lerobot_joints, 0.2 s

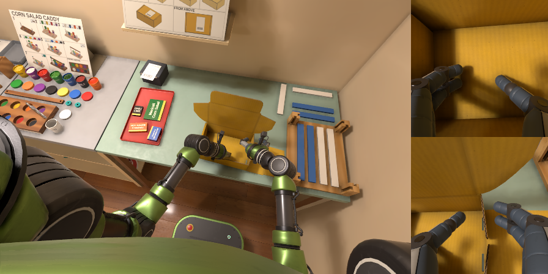R joints -6 -15 107 51 -53 60, 522 -112 99, 73 5 -68, 2 -100 -5, 42, tips 0 -29 145, 12 29 147, -12 30 147. L joints -19 -7 96 36 -64 78, 485 38 22, 46 -1 -89, -20 -98 -9, 48, tips 0 32 145, 12 -32 146, -12 -33 147. Torso joints 755. Base. Camera 92 13 891, 45 10 -89, 21 -98 0
{"right_j1.pos": -5.6, "right_j2.pos": -15.2, "right_j3.pos": 106.7, "right_j4.pos": 51.1, "right_j5.pos": -53.1, "right_j6.pos": 60.3, "right_grip.pos": 33, "right_thumb_x.pos": 0.0, "right_thumb_y.pos": -29.5, "right_thumb_z.pos": 145.4, "right_index_x.pos": 11.5, "right_index_y.pos": 28.7, "right_index_z.pos": 146.9, "right_middle_x.pos": -11.5, "right_middle_y.pos": 30.0, "right_middle_z.pos": 146.8, "left_j1.pos": -19.3, "left_j2.pos": -6.7, "left_j3.pos": 95.6, "left_j4.pos": 36.0, "left_j5.pos": -63.9, "left_j6.pos": 77.8, "left_grip.pos": 38, "left_thumb_x.pos": 0.0, "left_thumb_y.pos": 32.3, "left_thumb_z.pos": 144.7, "left_index_x.pos": 11.5, "left_index_y.pos": -32.3, "left_index_z.pos": 146.3, "left_middle_x.pos": -11.5, "left_middle_y.pos": -33.2, "left_middle_z.pos": 146.6, "t1.pos": 755.0, "forward.pos": 0.0, "left.pos": 0.0, "turn_left.pos": 0.0}

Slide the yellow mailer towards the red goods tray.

{"right_j1.pos": -5.7, "right_j2.pos": -14.8, "right_j3.pos": 108.0, "right_j4.pos": 48.9, "right_j5.pos": -54.8, "right_j6.pos": 63.8, "right_grip.pos": 35, "right_thumb_x.pos": 0.0, "right_thumb_y.pos": -31.2, "right_thumb_z.pos": 145.3, "right_index_x.pos": 11.5, "right_index_y.pos": 30.8, "right_index_z.pos": 146.8, "right_middle_x.pos": -11.5, "right_middle_y.pos": 30.5, "right_middle_z.pos": 146.7, "left_j1.pos": -19.0, "left_j2.pos": -6.3, "left_j3.pos": 93.9, "left_j4.pos": 35.9, "left_j5.pos": -63.7, "left_j6.pos": 77.4, "left_grip.pos": 40, "left_thumb_x.pos": 0.0, "left_thumb_y.pos": 33.5, "left_thumb_z.pos": 145.6, "left_index_x.pos": 11.5, "left_index_y.pos": -32.3, "left_index_z.pos": 146.3, "left_middle_x.pos": -11.5, "left_middle_y.pos": -33.6, "left_middle_z.pos": 147.1, "t1.pos": 754.2, "forward.pos": 0.0, "left.pos": 0.1, "turn_left.pos": 0.0}
